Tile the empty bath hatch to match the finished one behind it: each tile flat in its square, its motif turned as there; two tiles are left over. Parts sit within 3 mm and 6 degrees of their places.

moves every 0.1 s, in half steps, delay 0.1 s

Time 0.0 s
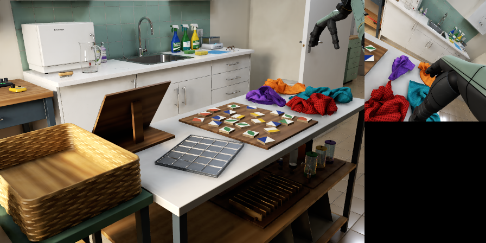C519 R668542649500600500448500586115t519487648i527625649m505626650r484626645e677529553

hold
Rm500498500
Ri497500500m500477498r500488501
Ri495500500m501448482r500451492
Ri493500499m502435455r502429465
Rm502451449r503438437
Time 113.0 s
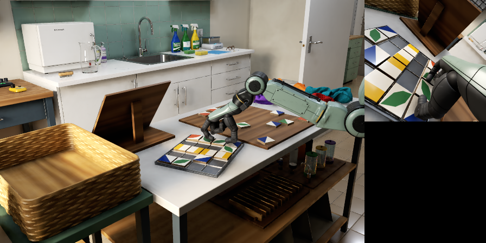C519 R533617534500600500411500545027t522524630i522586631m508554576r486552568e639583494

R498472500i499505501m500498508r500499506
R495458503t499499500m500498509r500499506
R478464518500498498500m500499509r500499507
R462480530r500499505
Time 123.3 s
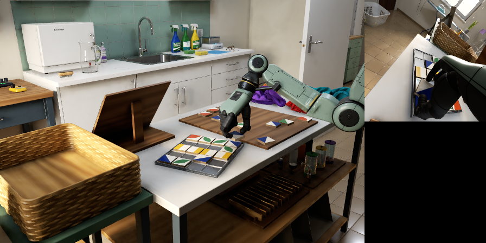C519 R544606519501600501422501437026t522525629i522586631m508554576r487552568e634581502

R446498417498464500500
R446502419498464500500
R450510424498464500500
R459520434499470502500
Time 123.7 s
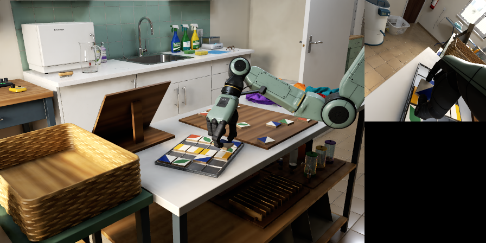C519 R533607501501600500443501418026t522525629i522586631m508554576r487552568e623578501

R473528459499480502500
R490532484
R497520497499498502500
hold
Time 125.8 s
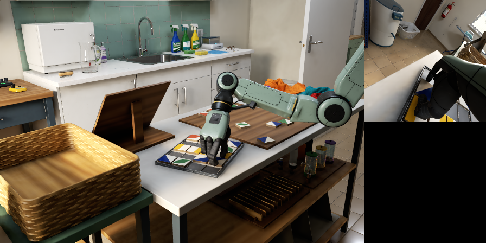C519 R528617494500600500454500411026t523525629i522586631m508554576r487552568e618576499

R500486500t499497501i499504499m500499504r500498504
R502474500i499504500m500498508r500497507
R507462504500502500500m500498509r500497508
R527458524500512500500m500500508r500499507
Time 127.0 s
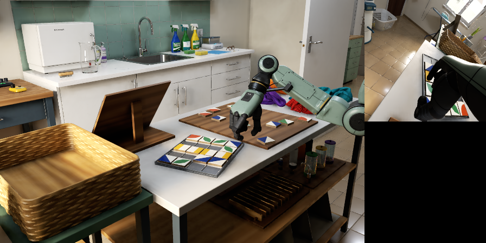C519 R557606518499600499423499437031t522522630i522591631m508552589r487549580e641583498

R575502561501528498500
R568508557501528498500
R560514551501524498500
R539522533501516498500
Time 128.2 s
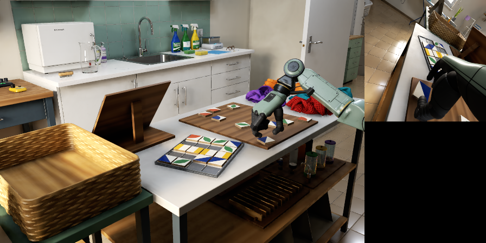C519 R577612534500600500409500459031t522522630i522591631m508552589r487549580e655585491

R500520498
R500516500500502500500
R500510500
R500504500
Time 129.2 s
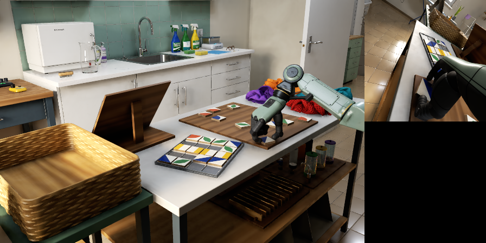C519 R577617534500600500408500460026t522525629i522588631m508552589r487549580e657585490

Rt500499500i500499500
Rt500502499i500498499r500500499
Rt500505499i501496498m500500497r500500497
Rt500504499m500500496r500500496
R500498500t500505499i501495499
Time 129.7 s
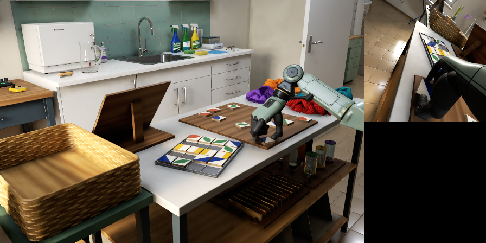C519 R577617534500600500408500460025t522525629i522587630m508552588r487549578e657585490

R500484500m500500496r500500497
R496468501500502500500t500506499i500494499m500500496r500500497
R477456498500512500500i501493498m500500496r500500497
R453452495500524500500t501507498m500500496r500501497
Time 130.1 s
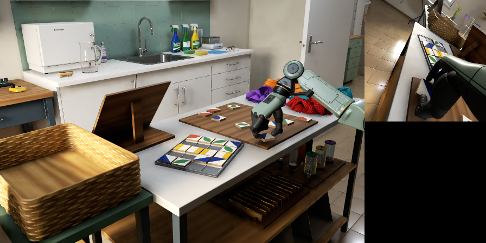C519 R576612534500600500408500462025t522526629i522586631m508552583r487549574e656585490

R434468494500530500500m500500496r500501497
R422486493500532500500
R416496493500534500500t500507498m500501497r500501497
R414498493500534502500
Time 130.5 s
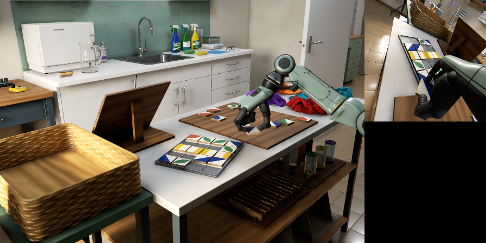C519 R560606533501600500401501484025t523526629i523586631m508552578r487550570e651585494

R416500493500534502500
R416500493500534502500m500501499r500501498
R413500491501534504500
R416502493501534504500
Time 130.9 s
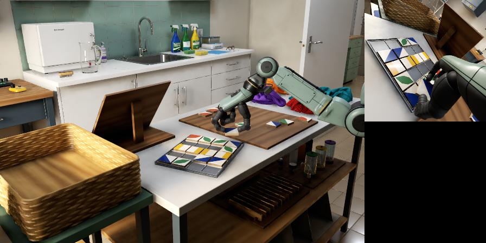C519 R541606531501600499401501511025t522526629i523586631m508554576r487551568e642583496

R416502493500534502500
R416502493500534502500
R424512492502532501500
R436524493502528501500
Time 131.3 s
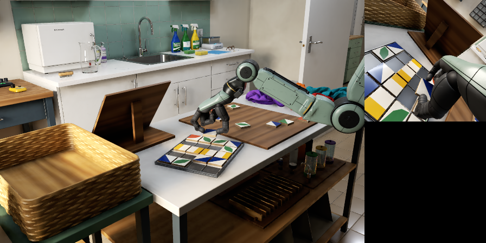C519 R522607529501600499407501536026t522526629i523586631m508554576r487551567e629580497

R462530497500518502500
R488530501500508502500
R500522502
R502508500
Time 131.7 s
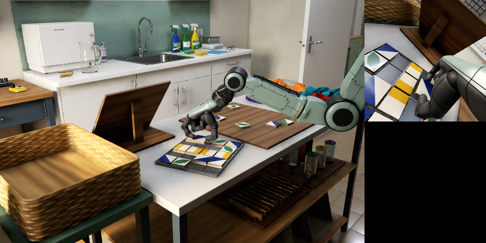C519 R515613529500600499412501547026t522526629i523586631m508554576r487551567e623578497

hold
hold
R502506500499500502500
R502510501495500503500
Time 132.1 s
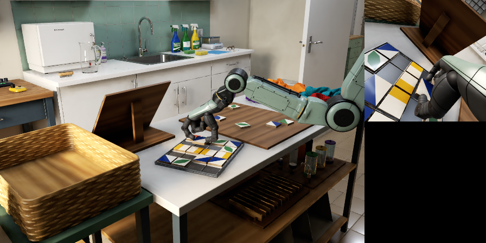C519 R515613529500600500412500547026t522526629i523586631m508554576r487551567e624578496

R502512501493500504500
R502510501493498504500
R502510501494498501500
R502510500496500501500
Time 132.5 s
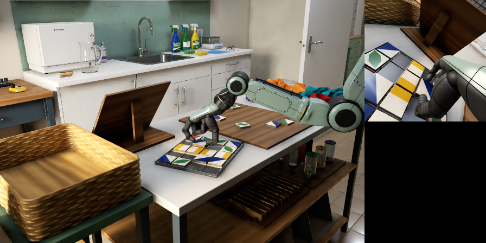C519 R515616529497600494411500546026t522526629i523586631m508554576r487551567e626579497

R500508500
R500506500
R500504500
hold
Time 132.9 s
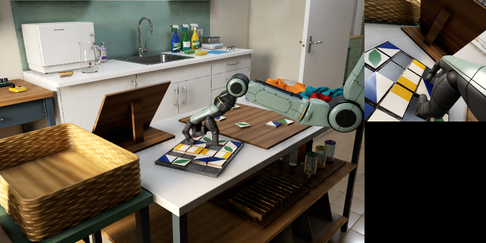C519 R515617529497600493411500546026t522526629i523586631m508554576r487551567e626579497

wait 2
Rt500503499i500497499
R500500500t501500500i500499500
Rt500499500i500501500
R500498500
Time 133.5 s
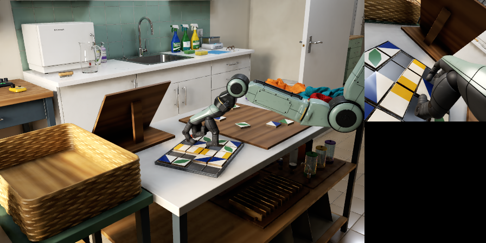C519 R515618528497600493411500546026t522526629i522586631m508554576r487551567e626579497

R500494500t499498500i500502500
R500488500t499497500i499504500m500499504r500499504
R500472502t499497501i499503501m500500507r500497507
R504458509500502500500m500500507r500498509
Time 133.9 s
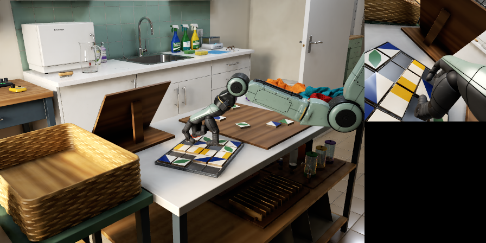C519 R515616528497600493411500546029t522523629i522588631m508554577r487551568e626579497

R516454537500506500500m500500507r500498507
R525460568500510500500m500499506r500500505
R532476587501512498500m500499505r500500503
R537492596501514498500m500499503r500500502
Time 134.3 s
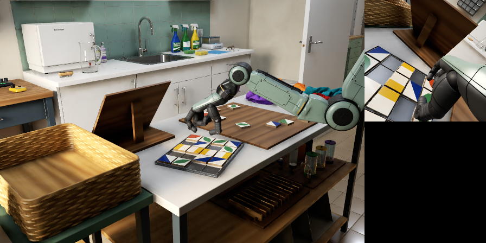C519 R519607537496600494413500550031t521522630i522590632m508553586r487548577e625579500

R539500597501514498500
R537500596502514500500m500500501r500500501
R537500596502514500500
R537498596503514497500
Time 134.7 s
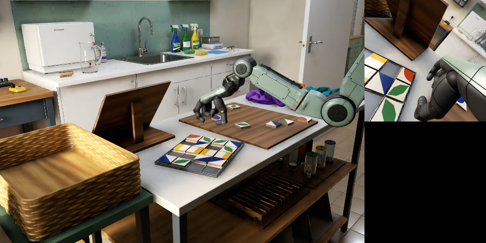C519 R527606558496600495419500559031t521522630i522590632m508552589r487548579e626578506

R537498596503514497500
R537500596502514500500
R537500596502514500500
R539500597504514499500
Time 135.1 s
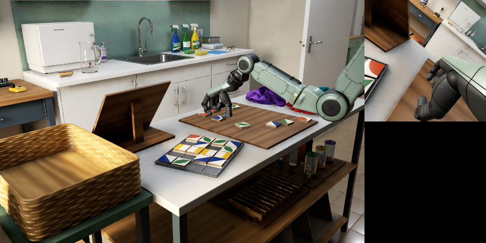C519 R535606580497600496426501567031t521522630i522590632m508553589r487548580e626576514

R537498598504514499500
R537498596503512497500
R537498596503512497500
R537500596502514500500
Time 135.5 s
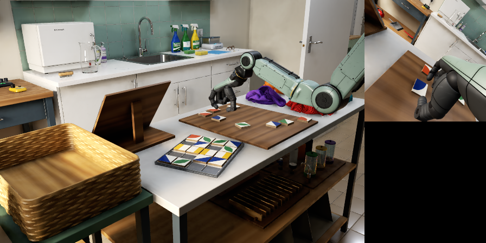C519 R544606602498600497433501574031t521522630i522590632m508553589r487548580e625572523

R536500594502514500500
R537498596504514499500
R537498596503514497500
R536500594503514497500
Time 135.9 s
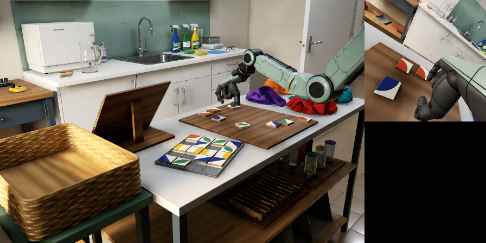C519 R552606624499600498441501581031t521522630i522590632m508553589r487548580e624566535

R535504590504514499500
R531510581504512499500
R520520553
R508526523502502500500
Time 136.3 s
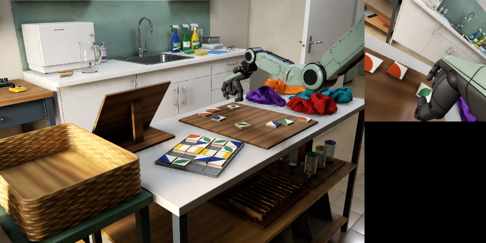C519 R561607644500600499450501586031t521522630i522590632m508553589r487548580e624557547

R501518506
hold
hold
hold
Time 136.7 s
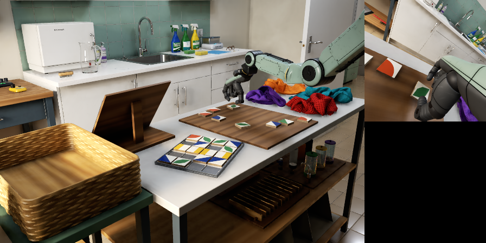C519 R562611647500600500450501587031t521522630i522590632m508553589r487548580e624556549

R500510500
R500520500
R500524498
R500520500
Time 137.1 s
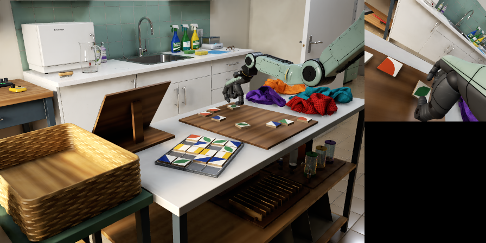C519 R562613647500600500450500587031t521522630i522590632m508553589r487548580e624556549

R500516500
R500510500
hold
hold
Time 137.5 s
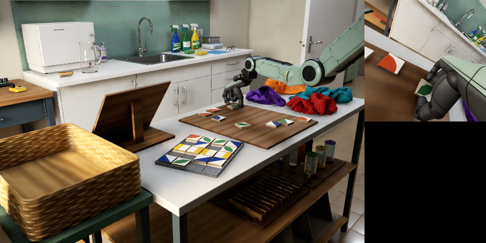C519 R562617647500600500450500587031t521522630i522590632m508553589r487548580e624556549

hold
Rt501504499i501497499
Rt501505499i501495499
hold
Rt499498500i500497499
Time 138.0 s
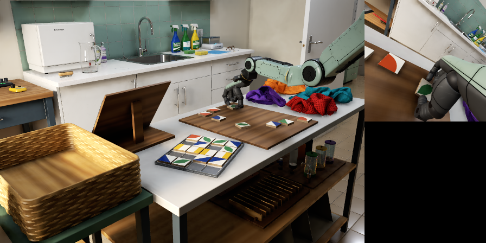C519 R562617647500600500450500587027t522524629i522588631m508553589r487548580e624556549

Rt500498500
Rt500501500i501497499m500500498r500500498
R500490500i500497499m500500496r500500496
R500472498t500503499i500497499
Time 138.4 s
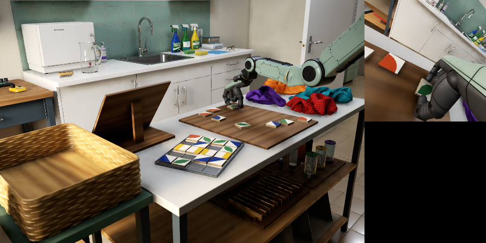C519 R562617647500600500450500587026t522524629i523585630m508553589r487549579e624556549

R491458482500498500500t500505498i500495499m500500496r500500496
R476450454500494500500i501494499m500500496r500500497
R463458429500490500500t500505498i501493498m500500496r500500497
R453480411500488500500t500506498i501492498m500500496r500501497
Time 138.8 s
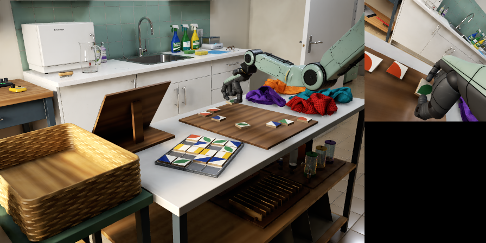C519 R558607640500600500448500585025t522525629i522586631m508553583r487549574e624559545

R451498405498488500500i501492497m500500496r500501497
R451502403498488499500
R449500404498488499500m500500497r500501497
R449500404498488500500
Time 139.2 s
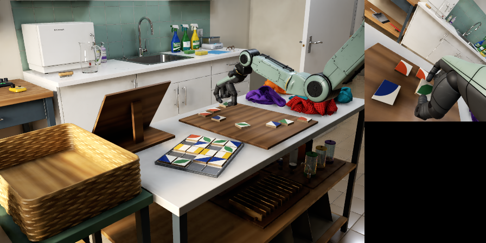C519 R547606619500600501440500580025t522525629i522586631m508553579r487550571e623566533

R451500403498488500500m500501498r500501498
R451500403500488500500m500501498r500501498
R451500405500488500500
R449500406498488500500
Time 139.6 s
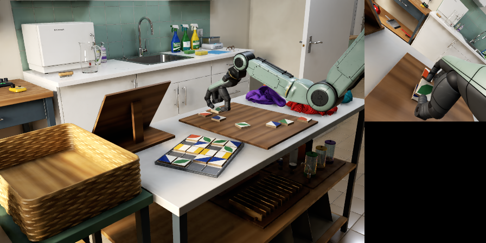C519 R536606598500600501433499575026t522525629i522586631m508554576r487551568e621571523

R449500406498488500500
R451500405498490500500
R451500403498490500500
R451500405498488499500
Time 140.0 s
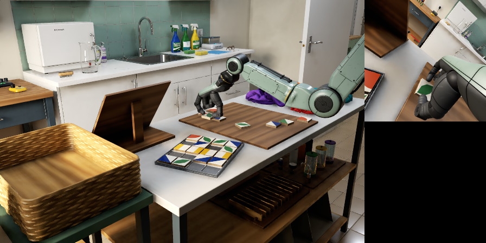C519 R525606576500600500427499569026t522525629i522586631m508554576r487551567e619573514

R452500407500488500500
R451500405500488500500
R451500405498488500500
R451498405498488500500
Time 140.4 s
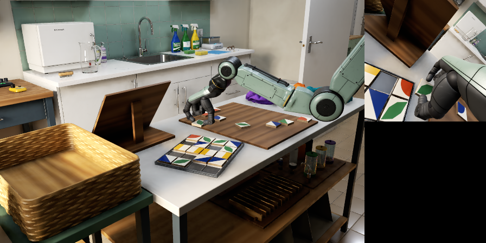C519 R515606558500600501422500563026t522525629i522586631m508554576r487551567e616574507

R451500405498488500500
R452500407500488500500
R452500407500488500500
R451498405498488500500
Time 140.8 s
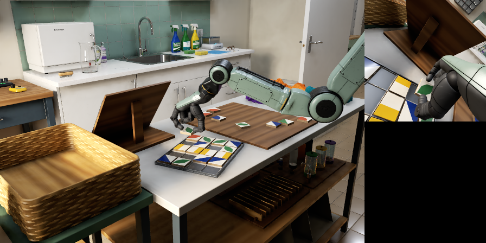C519 R503606534501600501416500554026t522525629i522586631m508554576r487551567e611572500

R454504408498490500500
R458514416499490502500
R467524436499492502500
R483534467500494500500
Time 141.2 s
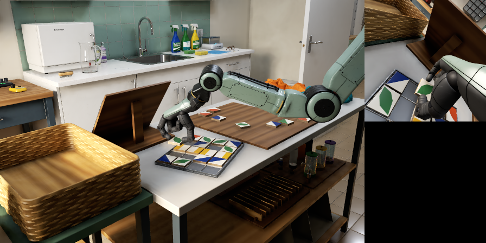C519 R493608514500600500412500547026t522525629i522586631m508554576r487551567e605570494

R496528491
R500512500
hold
R502500501
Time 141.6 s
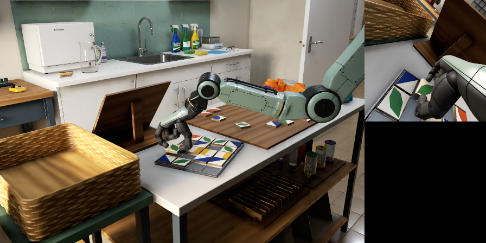C519 R491613512500600500411500546026t522525629i522586631m508554576r487551567e605569492

hold
hold
R500508500
R502516500
R502516500
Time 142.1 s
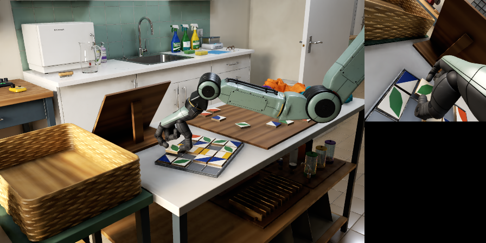C519 R491614512500600500411500546026t522525629i522586631m508554576r487551567e605569492

R500512500
R500510500
R500508500
hold
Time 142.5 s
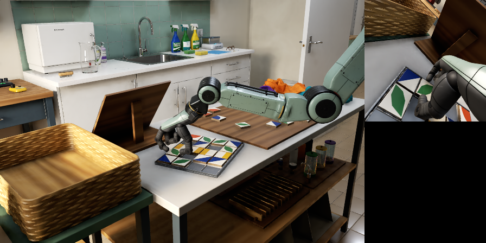C519 R492617512500600500411500546026t522525629i522586631m508554576r487551567e605570492

hold
hold
R500502500t500503499i501496499
Rt501500500i500499500
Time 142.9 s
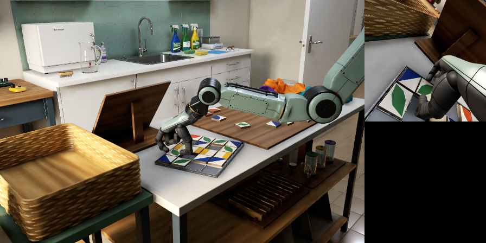C519 R492618512500600500411500546026t522525630i522586631m508554576r487551567e605570492

Rt500499500i500501500
R500498500
R500494500t500498500i500502500
R500488502t499498500i499503500m500499502r500499502
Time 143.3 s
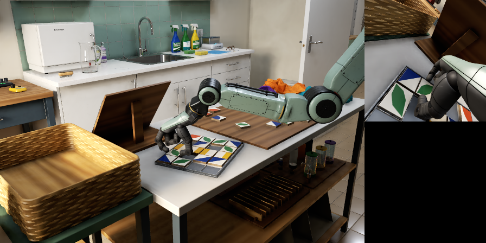C519 R492618512500600500411500546027t522524630i522586631m508554576r487551567e605570492

R500472502t499497501i499504501m500499507r500498506
R504458509500502500500t499499501m500498509
R511454536500504500500m500499509r500499507
R521460567500508500500m500500507r500499507
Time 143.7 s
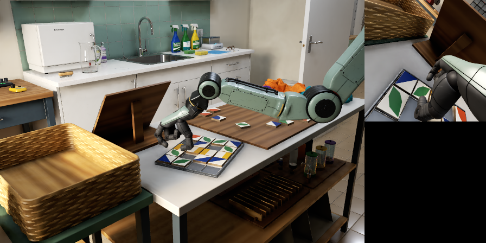C519 R492612512500600500411500547031t521521630i522590631m508552582r487549572e605569493

R526476586500510498500t500500499
R528492594500508498500m500501503
R529498598500508500500r500500502
R529500598500510500500r500500501
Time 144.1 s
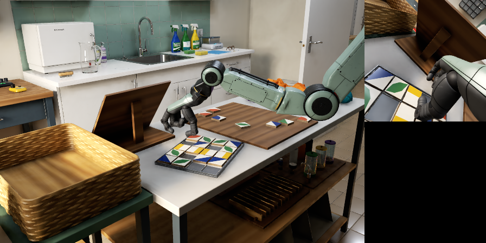C519 R497606530500600500414500552030t521522630i522590632m508552589r487548579e606570499

R529500598500510500500
R529500598500510500500
R530500595502510500500
R528500596502510500500
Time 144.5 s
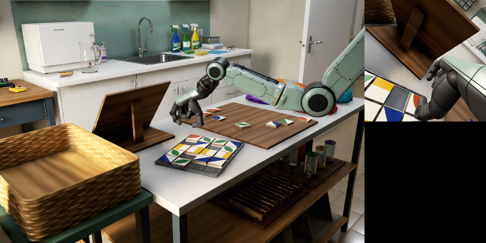C519 R504606552500600499419500558031t521522630i522590632m508553589r487548580e608569507

R529498598500510500500
R529498598500510500500
R531500597502510500500
R529500598502508501500
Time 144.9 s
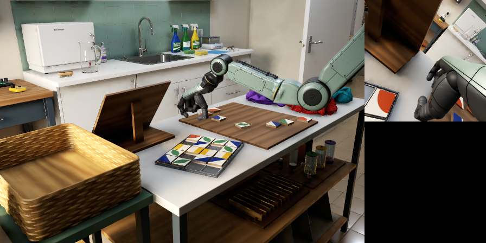C519 R511606574500600499423501564031t521522630i522590632m508553589r487548580e609567516

R528498596500508502500
R530498595500510500500
R529498598502510500500
R528500596502510500500
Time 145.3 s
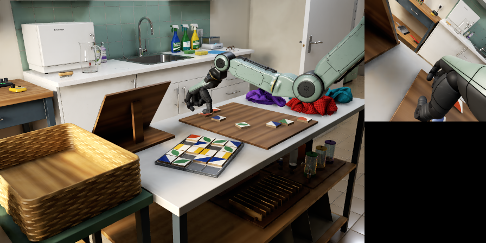C519 R517606596500600499428501569031t521522630i522590632m508553589r487548580e609562526

R527504590502510501500
R524512578502508501500
R517520551
R508524525502502500500
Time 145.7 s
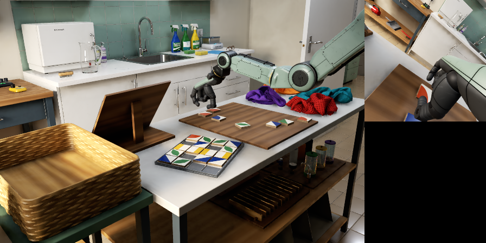C519 R523607616500600500433500574031t521522630i522590632m508553589r487548580e608556537

R501518506
hold
R500500498
hold
